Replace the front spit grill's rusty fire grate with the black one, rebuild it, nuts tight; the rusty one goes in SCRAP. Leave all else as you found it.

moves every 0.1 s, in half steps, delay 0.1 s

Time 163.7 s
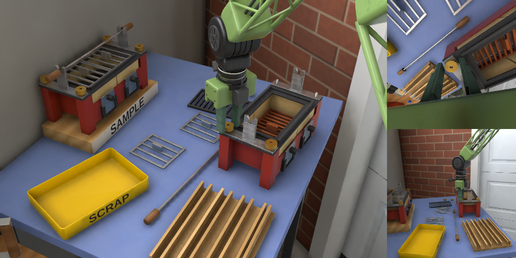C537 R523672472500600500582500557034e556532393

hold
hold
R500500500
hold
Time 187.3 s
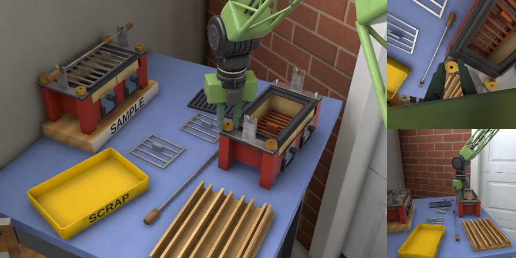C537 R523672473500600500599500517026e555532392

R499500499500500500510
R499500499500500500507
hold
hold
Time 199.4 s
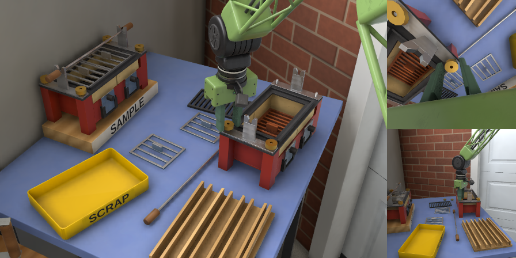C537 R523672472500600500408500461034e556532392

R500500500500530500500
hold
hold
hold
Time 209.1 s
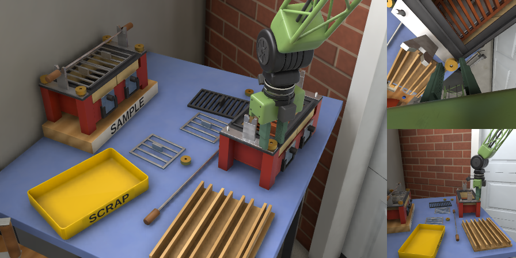C537 R547672456500600500587500549034e569522384

hold
R500500500500500500466
hold
hold
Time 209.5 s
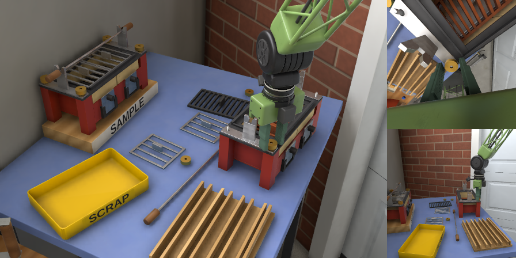C537 R547673456500600500587500549032e569522384

hold
hold
hold
hold
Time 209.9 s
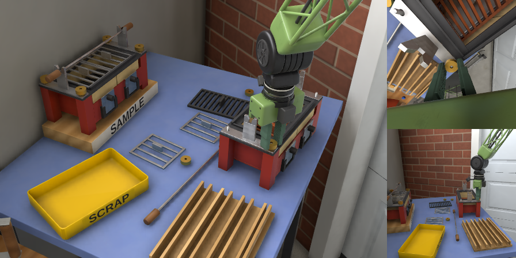C537 R547673456500600500587500550025e569522384

hold
R500500500500466500500
R500500500500432500500
R501498499500420500500
R501498499500420500500
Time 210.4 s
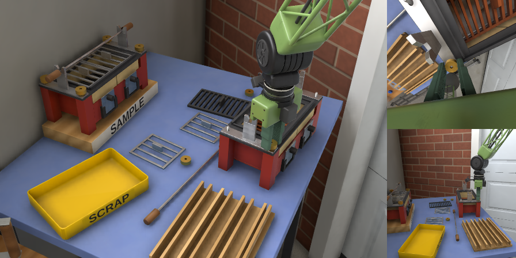C537 R547673456500600500571500570025e569522384

R500500500500420500500
R500500500500420500500
R500500500500420500500
R500498500500418500500
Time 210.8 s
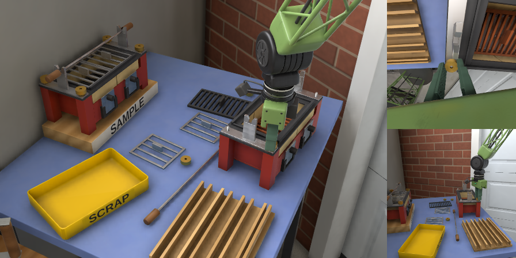C537 R547673456500600500518500598024e569522384

R500498500500418500500
R500498500500420500500
R500498500500420500500
R500498500499420501500
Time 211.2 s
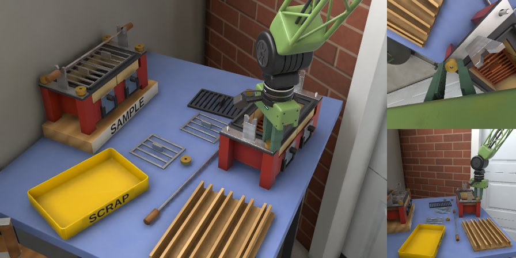C537 R547673456500600500464500593024e569522384

R500500500499420501500
R500500500500420500500
R500500500500420500500
R500498500500418500500
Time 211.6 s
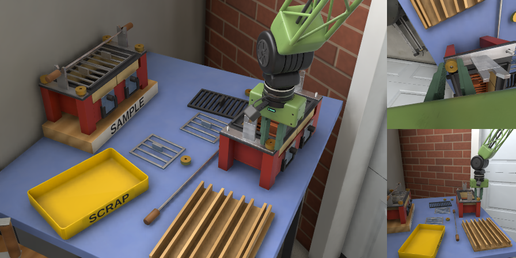C537 R547673456500600500413500549024e569522384

R500498500500418500500
R500498500500420500500
R500498500500420500500
R500498500500420500500
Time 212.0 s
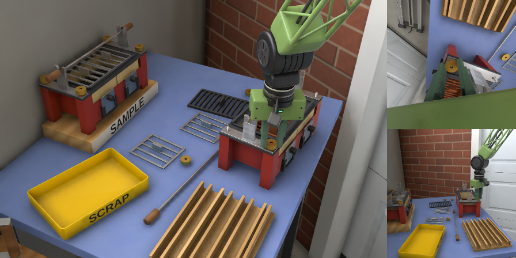C537 R547673456500600500400500497024e569522384

R500500500500420500500
R500500500500420500500
R500500500500418500500
R500498500500418500500
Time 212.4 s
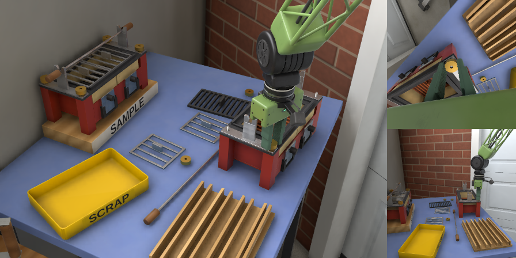C537 R547673456500600500425500434024e569522384

R500498500500420500500
R500498500500420500500
R500498500500420500500
R500498500500420500500
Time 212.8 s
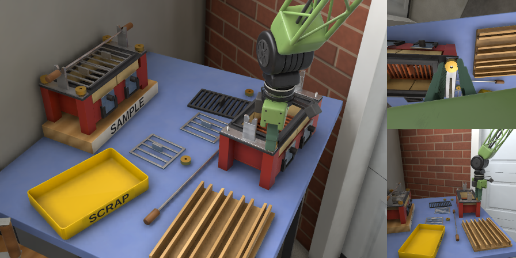C537 R547673456500600500470500405024e569522384

R500500500500420500500
R499500499500420500500
R499500499500418500500
R500498500500418500500
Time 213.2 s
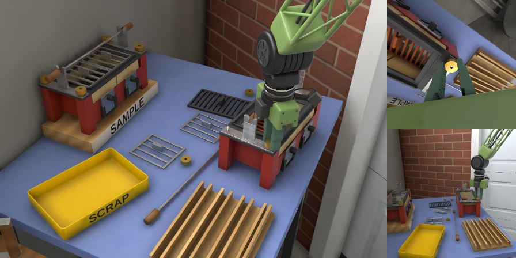C537 R547672456500600500538500407024e569522384

R500498500500420500500
R499498499500420500500
R499498499500420500500
R499498499500420500500
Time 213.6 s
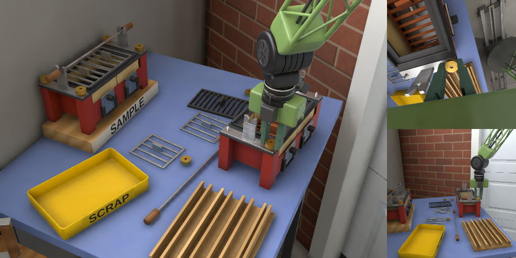C537 R547672456500600500585500447024e569522384

R500500500500420500500
R500500500500430500500
R500500500500460500500
hold
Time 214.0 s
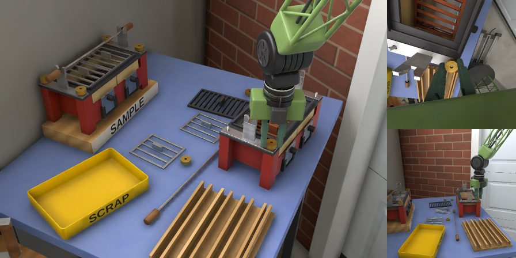C537 R547672456500600500600500503024e569522384

hold
R499500499500500500510
R499500499500500500509
hold
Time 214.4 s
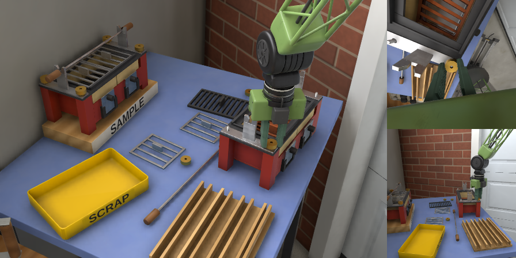C537 R547672456500600500600500508025e569522384

hold
hold
R501500501500524500500
R501500501500558500500
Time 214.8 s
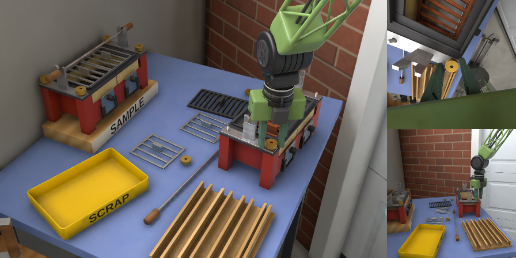C537 R547672456500600500600500508034e569522384

R500500500500576500500
R499500499500580500500
R500500500500580500500
R500500500500580500500
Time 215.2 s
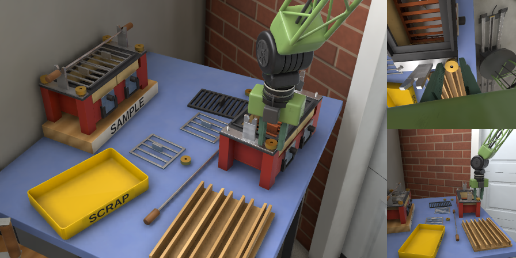C537 R547672456500600500587500451034e569522384

R500500500500582500500
R500500500500582500500
R500500500500580500500
R500500500500580500500
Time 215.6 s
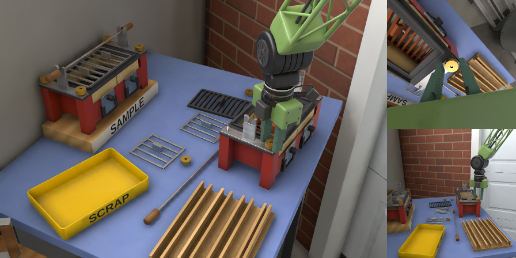C537 R547672456500600500542500409034e569522384

R500500500500580500500
R500500500500580500500
R500500500500580500500
R500500500500580500500
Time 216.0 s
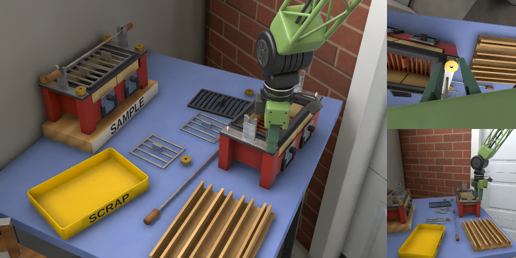C537 R547672456500600500482500402034e569522384

R501500499500580500500
R501500499500580500500
R500500500500582500500
R499500501500582500500
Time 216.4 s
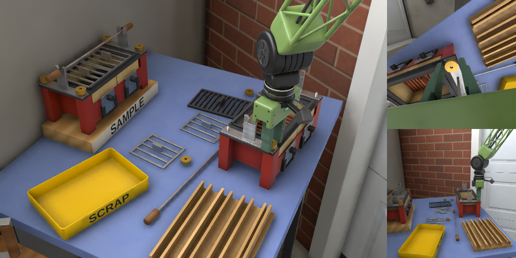C537 R547672456500600500428500430034e569522384

R500500500500580500500
R500500500500580500500
R500500500500580500500
R500500500500580500500
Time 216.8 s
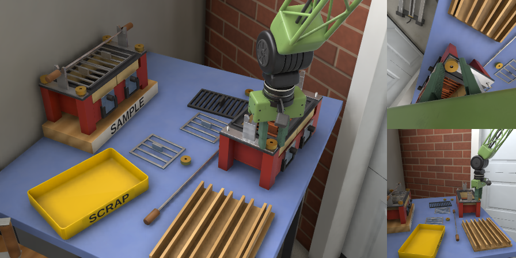C537 R547672456500600500401500485034e569522384

R500500500500580500500
R500500500500580500500
R500500500500580500500
R500500500500580500500
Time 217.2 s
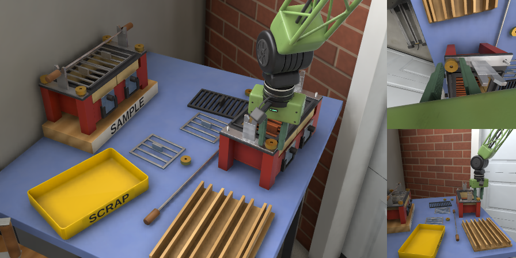C537 R547672456500600500411500545034e569522384

R500500500500580500500
R500500500500582500500
R500500500500582500500
R500500500500580500500
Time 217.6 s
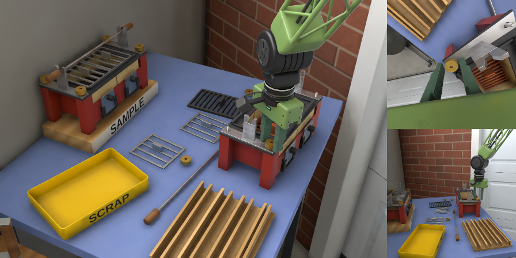C537 R547672456500600500454500589034e569522384

R500500500501580499500
R500500500501580499500
R499500499500580500500
R500500500500580500500
